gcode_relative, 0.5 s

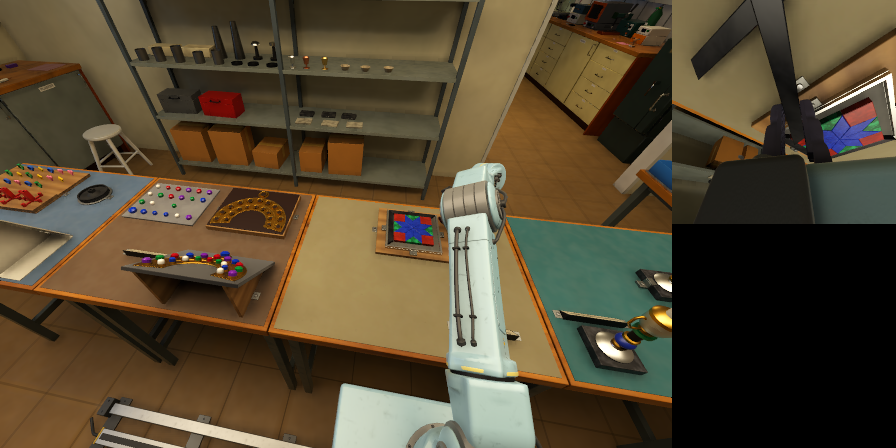R 725 -117 64, 0 7 -100, -89 45 4, 16. Base. Camera 20 198 703, 70 12 -71, 17 -99 0

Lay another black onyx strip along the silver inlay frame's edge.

G91 G1 X-1.4 Y19.6 Z0.6 A0.1 B1.3 C-19.8 S0.0
